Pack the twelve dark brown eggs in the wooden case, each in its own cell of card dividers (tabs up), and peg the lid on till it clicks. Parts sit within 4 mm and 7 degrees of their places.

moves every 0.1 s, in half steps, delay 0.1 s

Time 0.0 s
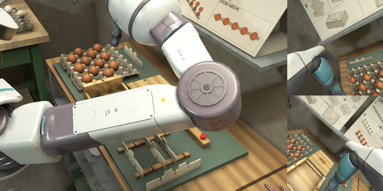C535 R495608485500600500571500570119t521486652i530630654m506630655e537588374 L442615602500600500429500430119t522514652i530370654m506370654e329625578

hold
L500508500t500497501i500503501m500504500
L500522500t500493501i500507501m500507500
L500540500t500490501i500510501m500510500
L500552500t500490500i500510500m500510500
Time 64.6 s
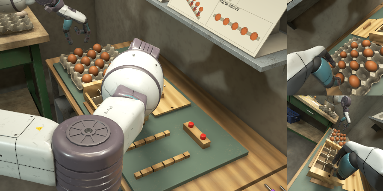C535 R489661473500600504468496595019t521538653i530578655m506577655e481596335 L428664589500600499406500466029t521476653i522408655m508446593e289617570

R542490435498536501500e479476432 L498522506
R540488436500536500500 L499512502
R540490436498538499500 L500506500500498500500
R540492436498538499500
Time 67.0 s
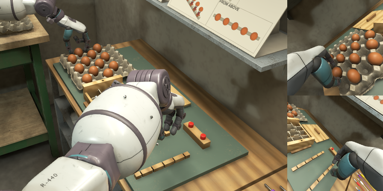C535 R521654424500600500562500579019t521538653i530578655m506577655e463590297 L427677591500600500407500464029t521476653i522408655m508446593e289619570

hold
hold
Lt500498500i500502500
Lt500495500i501505500
Li501505500
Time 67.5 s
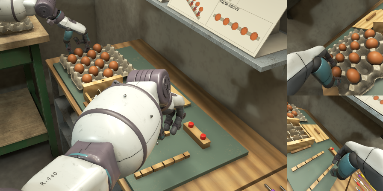C535 R521654424500600500562500579019t521538653i530578655m506577655e463590297 L427677590500600500407500464028t522475653i522409655m508446593e289620570

Lt500496500i501505500
Lt499500500i500505500
Lt500499500i500502500
Lt500495499i500505499m500500498
Lt501490498i501508498m500501496
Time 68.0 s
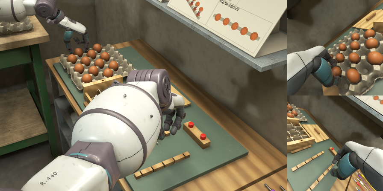C535 R521654424500600500562500579019t521538653i530578655m506577655e463590297 L427677590500600500407500464022t521472653i523414655m508446593e289620570

Lt501489498i501510498
Lt501488498i501511498m500500496
Lt501489498m500500496
Lm500500496
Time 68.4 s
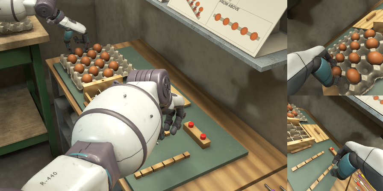C535 R521654424500600500562500579019t521538653i530578655m506577655e463590297 L427677590500600500407500464020t522471653i522414655m509446587e289620570

Lm500500496
L500494500
L500470500m500500496
L501440498500502500500
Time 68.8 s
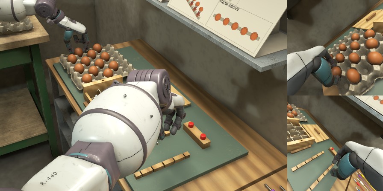C535 R521654424500600500562500579019t521538653i530578655m506577655e463590297 L427675590500600500407500464020t522471653i522414655m509446583e289619570

L510422480500504500500m500499497
L522424456500508500500
L539452432500512500500
L548482413500516500500m500499498e545506504
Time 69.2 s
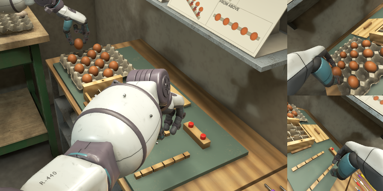C535 R521653424500600500562500579019t521538653i530578655m506577655e463590297 L431661582500600501405500469020t522471653i522414655m509445580e292617571

L553500404500518500500e553510502
L553500404500518500500e554512500
L551500402498518499500e556516499
L551498402498518499500e563518496
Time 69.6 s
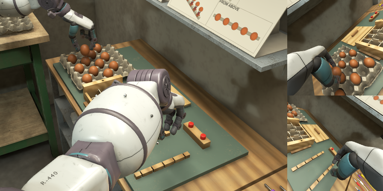C535 R521654424500600500562500579019t521538653i530578655m506577655e463590297 L442660562500600500402500481021t522471653i522414655m509444578e304619571

L551500402500518500500e566518495
L553498402500518500500e568514493
L553500404500518500500e571514490
L553498404498518499500e574514487
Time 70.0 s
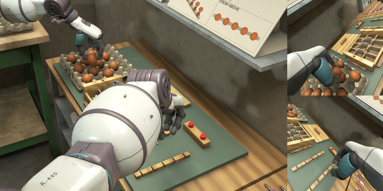C535 R521654424500600500562500579019t521538653i530578655m506577655e463590297 L454660542500600501400500494021t522471653i522414655m509444578e318623570

L551500404498518499500e574514485
L551502404500518500500e575514483
L553500404500518500500e578512479
L553498402500518500500e579510476
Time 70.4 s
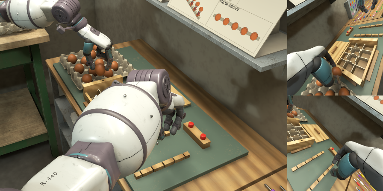C535 R521654424500600500562500579019t521538653i530578655m506577655e463590297 L465661521500600500400500508021t522471653i522414655m509444578e334625566

L551500402498518499500e578510471
L551500404499518498500e577510469
L550500406501518498500e577508467
L546504413500516500500
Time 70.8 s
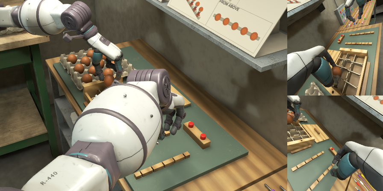C535 R521654424500600500562500579019t521538653i530578655m506577655e463590297 L476661501500600500402500521021t522471653i522414655m509444578e351627559

L534516435500512500500
L521528462
L508524486499504498500
L501514496
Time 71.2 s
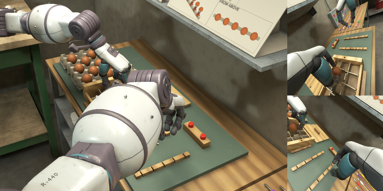C535 R521654424500600500562500579019t521538653i530578655m506577655e463590297 L481665491500600500404500527021t522471653i522414655m509444578e358630555

L499506502
hold
hold
L500500500
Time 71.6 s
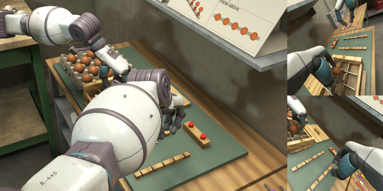C535 R521654424500600500562500579019t521538653i530578655m506577655e463590297 L481666491501600500404501527021t522471653i522414655m509444578e358631555

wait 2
L501514502501498502500
L501530502
L502538501
L502534501
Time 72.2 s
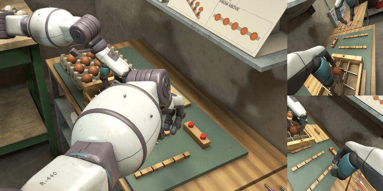C535 R521654424500600500562500579019t521538653i530578655m506577655e463590297 L481670491500600500404499526021t522471653i522414655m509444578e358633554

L500518500
Lt500489498
hold
L500500500
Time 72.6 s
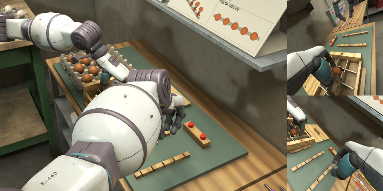C535 R521654424500600500562500579019t521538653i530578655m506577655e463590297 L481673491500600500404499526021t521471653i522414655m509444578e357634554

Lt500492498i501508498
Lt500497500i500503500
Lt501500500i500499500
Lt501501500
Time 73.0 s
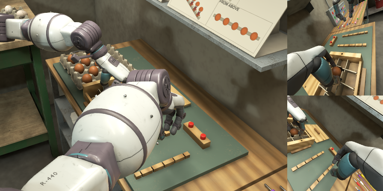C535 R521654424500600500562500579019t521538653i530578655m506577655e463590297 L481673492500600500404500526022t521472653i522413655m509444578e357634554

Lt500501500i500499500
Lt500501500i500499500m500500501
Lt500502500i500497500m500501507
Lm500502509
